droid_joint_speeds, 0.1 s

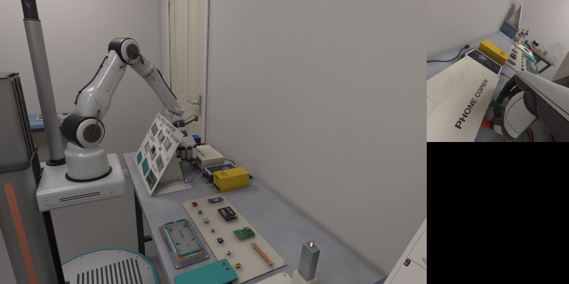R joints -29 30 111 -57 73 125, 534 115 33, 6 2 -100, -2 -100 -2, 1, tips 24 51 154, 26 82 156, 9 64 89, -14 60 80, -31 60 72. Torso joints 490. Base. Camera 96 -1029 590, 42 84 -33, 90 -44 4

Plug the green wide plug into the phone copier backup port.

[0.00, 0.02, -0.02, -0.01, -0.01, 0.01, 1.00, 0.000, 0.000, 0.000, 0.000, 0.000, 0.000, 0.000, 0.000, 0.000, -0.002, 0.010, -0.007, 0.000, 0.000, 0.000, 0.000, 0.000, 0.000, 0.00]
